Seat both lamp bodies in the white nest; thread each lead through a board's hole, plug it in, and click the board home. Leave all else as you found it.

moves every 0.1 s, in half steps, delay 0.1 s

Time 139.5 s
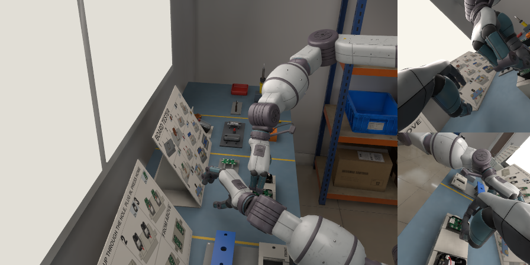C529 R550700512500600500468500405000t525551634i529565636m509554585e622612621 L511691497449570549529568433057t521481653i530403655m505403654e641696401

R500502500t502514492i502486491m500500496
R500506500t503518489i503483488
R500508500i503482488m500501497
R500508500t503518489
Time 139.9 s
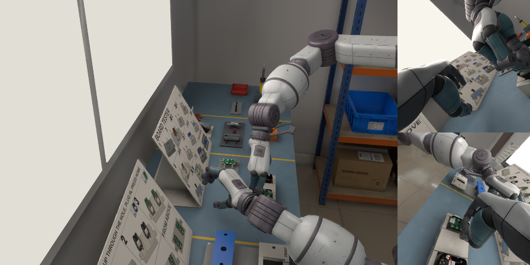C529 R550700512500600500468500405000t524551633i528565635m509555580e622612621 L511691497449570549529568433057t521481653i530403655m505403654e641696401

R500512500
R502514500
R502516500
R502518500
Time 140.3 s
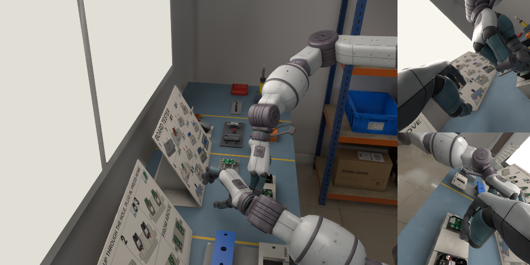C529 R550701512500600499468499405000t524551633i528565635m509555579e622613621 L511691497449570549529568433057t521481653i530403655m505403654e641696401

R502518500
R502520502502498500500
R502518500
R502520500
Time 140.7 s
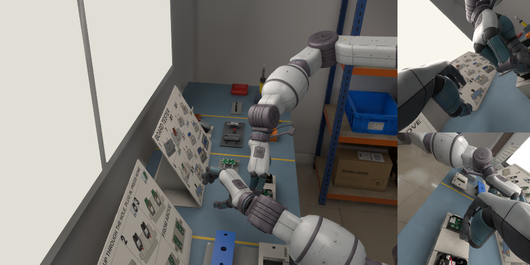C529 R550701512500600500469500405000t524551633i528565635m509555579e622613621 L511691497449570549529568433057t521481653i530403655m505403654e641696401

hold
R502522502i503483490
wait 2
R502520502
R502514502
R502508502
R502504500
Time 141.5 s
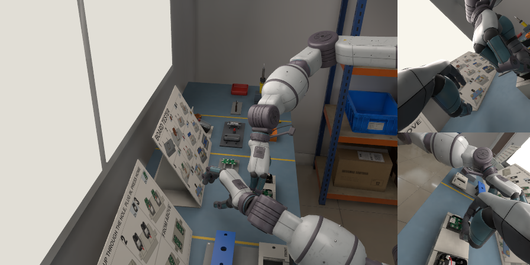C529 R550701512500600500469500405000t524551633i528565635m509555579e622613621 L511691497449570549529568433057t521481653i530403655m505403654e641696401

R502500500
R502498500
R502498500i503483489
R500498500
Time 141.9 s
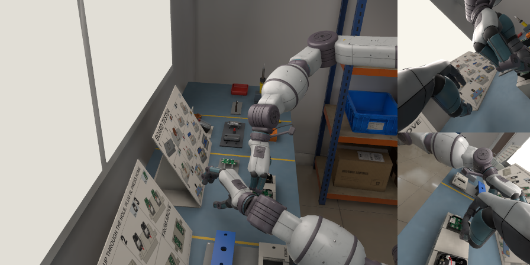C529 R550701512500600500469500405000t524551633i528565636m509555579e622613621 L511691497449570549529568433057t521481653i530403655m505403654e641696401

Rt502515492i502486491m500501499
Rt502511494i502490494m500501498
Rt501509495i501491495
Rt500507496i499493495m500500501
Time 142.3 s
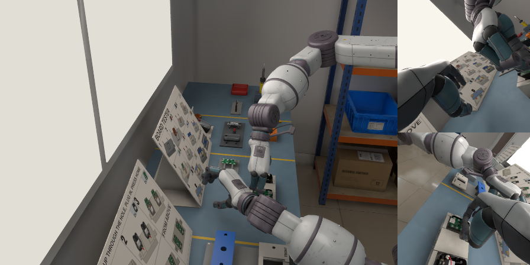C529 R550700512500600500469500405000t525551634i531564636m509556578e622613621 L511691497449570549529568433057t521481653i530403655m505403654e641696401

Rt500500498i498500498m500499506
Rt501491499i499510499m500499510
Rt501489500i498512500m500499512
Rt500489501i497512501m500499509
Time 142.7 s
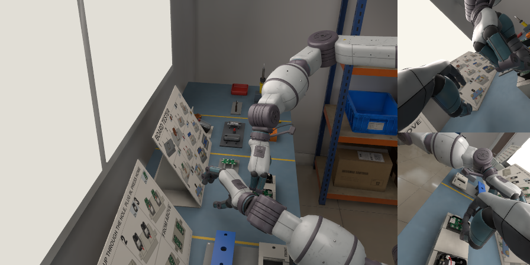C529 R550700512500600500469500405000t524546632i528570634m509555586e622613621 L511691497449570549529568433057t521481653i530403655m505403654e641696401

Rt500495501i498505501
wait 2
Ri500499500
hold
R500498500
R500494500
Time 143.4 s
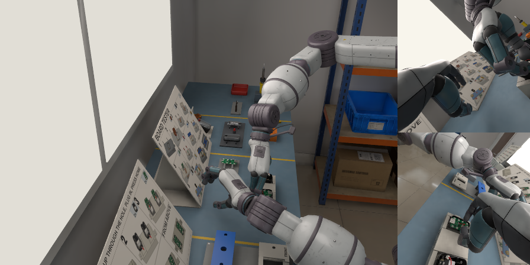C529 R550700512500600500469500405007t524539634i526577636m509554592e622613621 L511691497449570549529568433057t521481653i530403655m505403654e641696401

R500490500e500488502
R500486500
R500482500
R500480500
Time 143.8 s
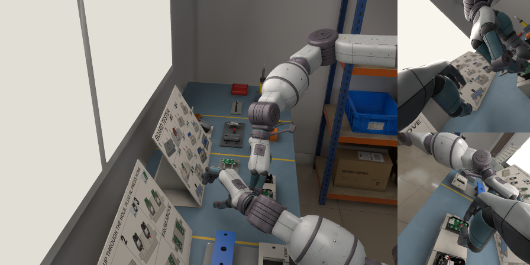C529 R550698512500600500469500405007t524539634i526577636m509554592e622611621 L511691497449570549529568433057t521481653i530403655m505403654e641696401

R500478500
R500480500
R500488500
R500494500
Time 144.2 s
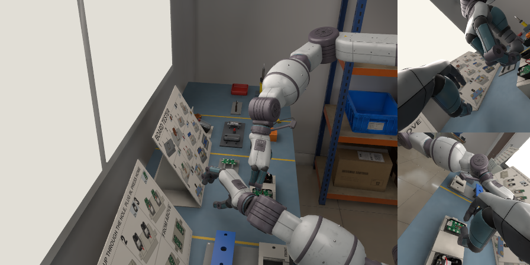C529 R550694512500600500469500405007t524539634i526577636m509554592e622609622 L511691497449570549529568433057t521481653i530403655m505403654e641696401

hold
hold
hold
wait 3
R509500503503502508500
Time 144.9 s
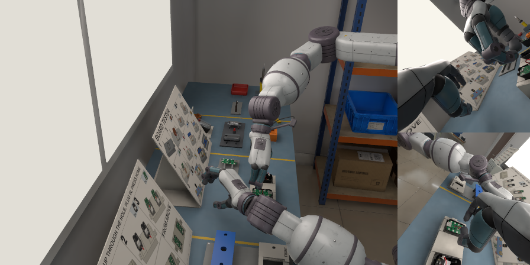C529 R550693512500600500469500405007t524539634i526577636m509554592e622609622 L511691497449570549529568433057t521481653i530403655m505403654e641696401

R517498507507502517500
R526496510510504527500e514458522
R530494511513504532500
R533494513513504532500
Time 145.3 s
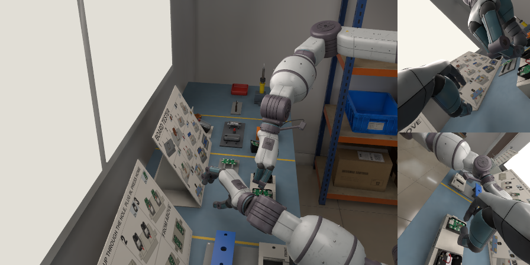C529 R554693514483598508466502406007t524539634i526577636m509554592e625602626 L511691497449570549529568433057t521481653i530403655m505403654e641696401

R533496513513502532500 L501498506
R533498513516502534500 L507502543
R532498511516504534500e524534520 L514502583
R529496514514504534500e523538517 L517500605
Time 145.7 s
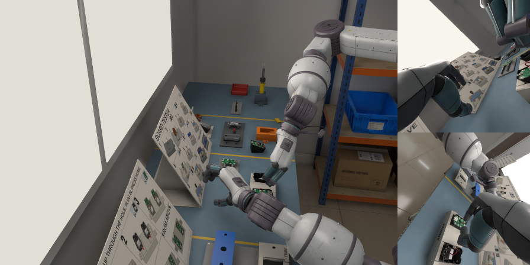C529 R560692517462590519463504407007t524539634i526577636m509554592e630607631 L513692505449570549529568433057t521481653i530403655m505403654e641698405

R529496514514504536500e523544517 L516498601
R529502514514504536500 L510500563
R526502510516504536500 L504498522
R522504509516504534500
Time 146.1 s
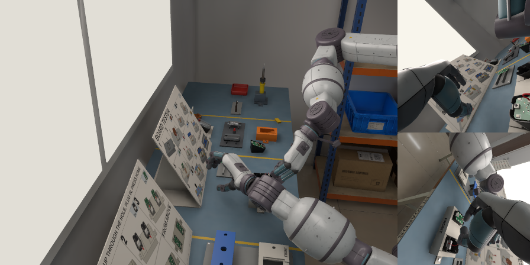C529 R565691520442576529460503409007t524539634i526577636m509554592e635616634 L515691519449570549529568433057t521481653i530403655m505403654e639700414

R517508507516504534500 L502502498
R514512510516504534500 L500502500
R512512510516504536500e506550489
R512514510516504536500e506548487
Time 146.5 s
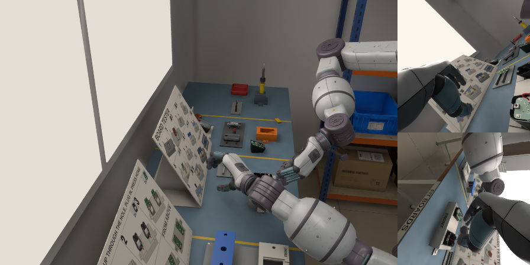C529 R568692522427557537456503410007t524539634i526577636m509554592e637627633 L515691519449570549529568433057t521481653i530403655m505403654e639700414

R511514508516504536500e506550485
R507516507516504534500
R501516508516504534500
R495516509518504536500
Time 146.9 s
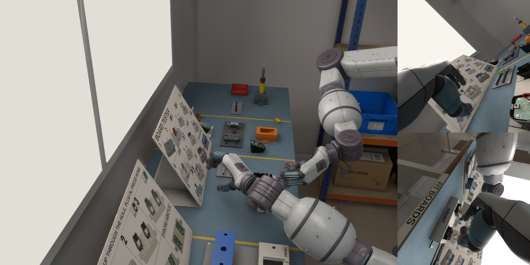C529 R569693524417533544453501412007t524539634i526577636m509554592e639637631 L515691519449570549529568433057t521481653i530403655m505403654e640700414

R489516508516504534500e496540476
R487512504513504530500e492530477
R486510502512504522500
R492506501508502513500
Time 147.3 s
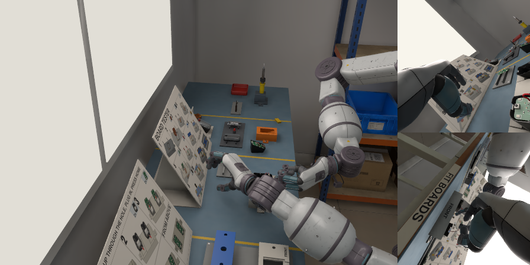C529 R566694526413511549451499413007t524539634i526577636m509554592e638644626 L515691519449570549529568433057t521481653i530403655m505403654e639700414

R498504500
hold
hold
hold
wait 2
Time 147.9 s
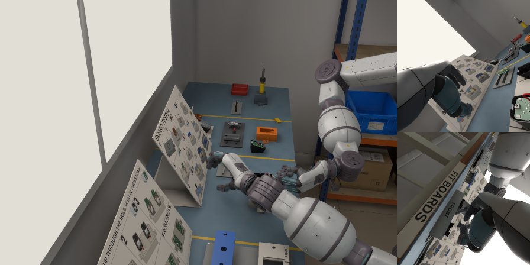C529 R566695526413509549451500413007t524539634i526577636m509554592e638644626 L515691519449570549529568433057t521481653i530403655m505403654e640700414

R491506508
R482512515
R479512518
R482508513
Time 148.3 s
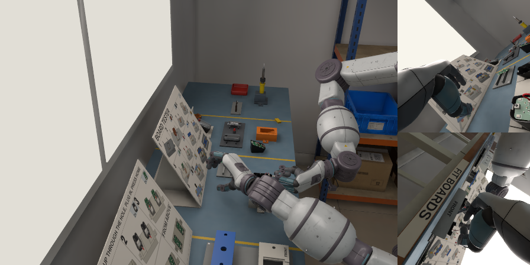C529 R563697528413509549450500413007t524539634i526577636m509554592e639644627 L515691519449570549529568433057t521481653i530403655m505403654e640700414

R485504509
R487502506
R493500505e496490501
Re496492501
